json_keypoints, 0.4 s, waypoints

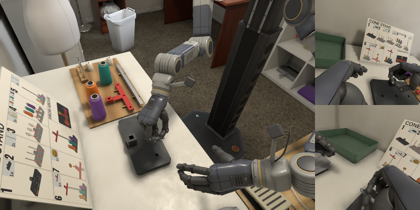R 598 162 117, 4 44 -90, 99 12 11, 0, tips 18 36 106, 19 54 108, 7 45 65, -10 42 58, -22 41 53. L 573 298 170, -9 -82 -57, -99 11 0, 96, tips 15 12 123, 21 -106 124, 4 -106 125, -13 -107 122, -28 -104 102. Base. Camera 843 442 663, -44 -53 -72, -79 61 3
{"right": {"points": [592.4, 109.2, 224.3, 587.9, 160.4, 115.4, 607.6, 162.9, 117.6], "thumb": [17.8, 35.9, 106.5], "index": [19.1, 54.4, 108.0], "middle": [6.7, 44.7, 65.1], "ring": [-10.2, 42.0, 58.0], "little": [-21.6, 40.7, 52.9]}, "left": {"points": [583.3, 395.9, 238.6, 515.3, 304.0, 170.1, 630.7, 291.7, 170.3], "thumb": [15.0, 12.0, 123.1], "index": [21.1, -105.7, 124.2], "middle": [4.0, -106.2, 125.3], "ring": [-12.5, -106.9, 121.6], "little": [-28.1, -104.4, 102.2]}, "base": [0.0, 0.0, 0.000]}

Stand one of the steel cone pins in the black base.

{"right": {"points": [588.8, 81.4, 218.7, 588.2, 160.8, 128.2, 608.5, 160.8, 130.4], "thumb": [18.0, 39.9, 104.6], "index": [19.1, 50.5, 105.8], "middle": [6.7, 44.7, 65.0], "ring": [-10.4, 42.7, 57.9], "little": [-20.8, 40.8, 53.5]}, "left": {"points": [583.1, 395.8, 238.7, 515.2, 303.9, 170.2, 630.5, 291.7, 170.3]}, "base": [-0.1, -0.1, 0.000]}
